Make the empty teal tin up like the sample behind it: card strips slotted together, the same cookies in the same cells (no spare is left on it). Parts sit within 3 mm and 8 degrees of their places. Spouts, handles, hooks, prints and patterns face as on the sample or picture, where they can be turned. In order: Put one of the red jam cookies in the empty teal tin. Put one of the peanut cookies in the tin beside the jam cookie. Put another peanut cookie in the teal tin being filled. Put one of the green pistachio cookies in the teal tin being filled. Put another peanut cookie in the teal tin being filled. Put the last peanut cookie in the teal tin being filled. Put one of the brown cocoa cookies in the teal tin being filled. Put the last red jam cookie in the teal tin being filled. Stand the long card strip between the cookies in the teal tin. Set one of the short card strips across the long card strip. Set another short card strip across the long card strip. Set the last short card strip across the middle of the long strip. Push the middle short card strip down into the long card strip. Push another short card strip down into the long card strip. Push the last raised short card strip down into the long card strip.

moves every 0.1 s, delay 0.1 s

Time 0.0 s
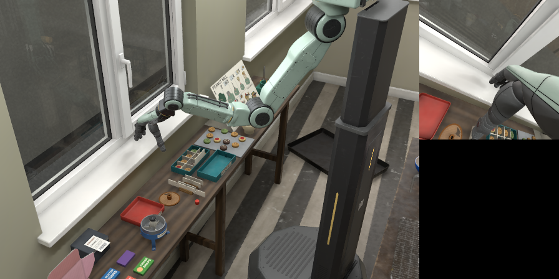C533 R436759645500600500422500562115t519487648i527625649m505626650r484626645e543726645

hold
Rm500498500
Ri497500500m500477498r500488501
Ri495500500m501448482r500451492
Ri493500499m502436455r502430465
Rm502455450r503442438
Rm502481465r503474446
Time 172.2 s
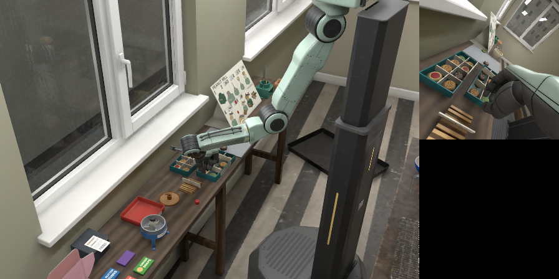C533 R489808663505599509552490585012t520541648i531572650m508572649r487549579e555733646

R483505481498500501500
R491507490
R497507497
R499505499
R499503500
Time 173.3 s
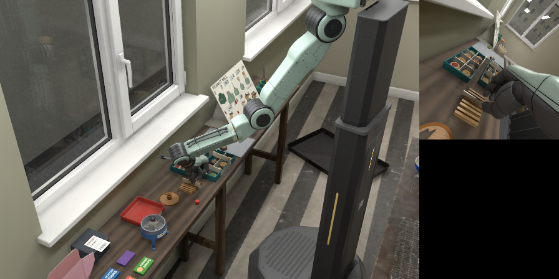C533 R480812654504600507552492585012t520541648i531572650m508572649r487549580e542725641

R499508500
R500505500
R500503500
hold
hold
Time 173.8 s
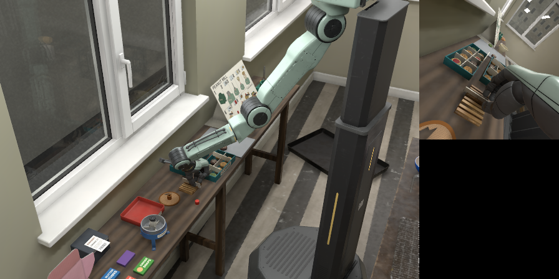C533 R480817653504600507552492585012t520541648i531572650m508572649r487549580e540723640

R500500500
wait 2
Ri500499500m500499500
Rt500503500i500496500m500496500
hold
Ri500496500m500496500
Rt500502500i500496500m500496500
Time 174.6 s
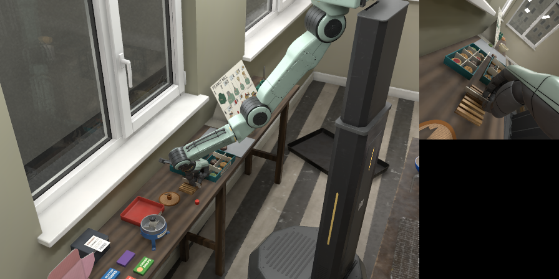C533 R480817653504600507552492585006t520544648i531568650m508568650r487549580e540723640

Rt500502501i500496500m500496500
Rt500502501i500495500m500495500
Rt500503500
Rt500504498i499498499m500498499
Rt501514495i498495497m499495496r500500497
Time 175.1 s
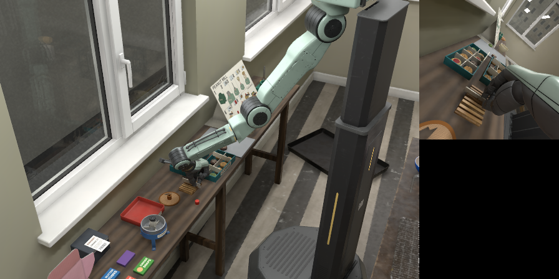C533 R480817653504600507552492585000t520545649i531563650m508564650r487549580e540723640

Rt502523491i497491495m499491494r500500496
Rt503524490i498489495m499489494
R500498500t503522491r500500497
R500490500r500500497
R501482501r500500497
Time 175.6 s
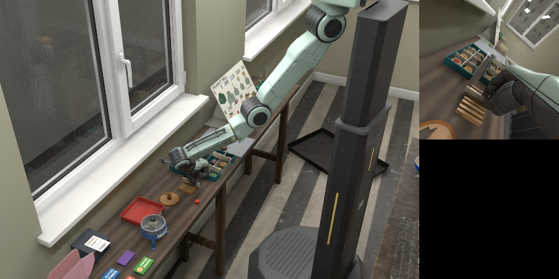C533 R480816653504600507552492585000t520548648i531563649m508564649r487549575e540723640

R504475505r500501497
R508471510r500501497
R519480521
R529493534r500501497
R533500540
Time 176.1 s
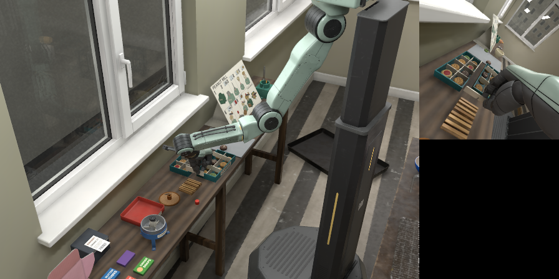C533 R486804660504600507552492585000t520548648i531563649m508564649r487550570e552731645

R534501541
R533501539r500501499
R531501537
R526504531
R521508525
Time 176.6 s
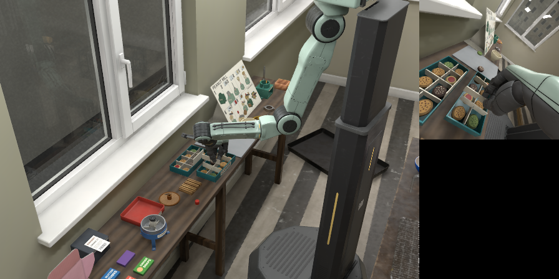C533 R504805681504600506552493585000t520548648i531563649m508564649r487551568e573740654

R513510515
R505510506
R501507501
R500504500
hold
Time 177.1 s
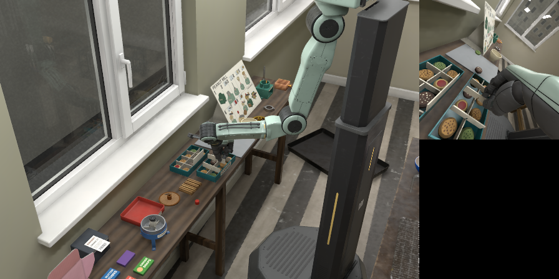C533 R509809686504600507552492585000t520548648i531563649m508564649r487551568e579741655

hold
hold
R501502501499500500500
R501505501498499500500
R500506500
R500506500
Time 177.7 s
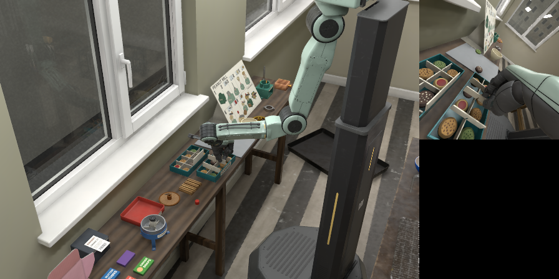C533 R509810687504600506551493585000t520548648i531563649m508564649r487551568e579741656

R500506500
R500506500
R500505500
R500505500
R500504500
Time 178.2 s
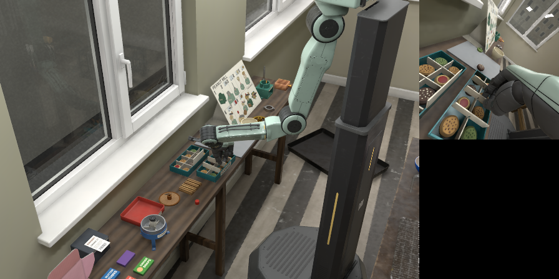C533 R509813687504600505551493586000t520548648i531563649m508564649r487551568e579741656

hold
R500502500
hold
hold
hold
